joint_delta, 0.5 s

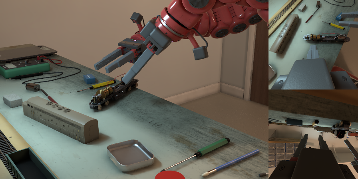R joints 31 -4 23 27 101 -11 120, 550 -328 904, 95 17 -28, -17 98 0, 36. L joints -31 8 13 27 41 -30 -12, 591 -149 924, 36 -53 -77, -82 -57 1, 0. Torso joints 737. Camera 991 447 1140, -54 -78 -32, -82 58 -3

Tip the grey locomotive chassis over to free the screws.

R523505513506511478508500
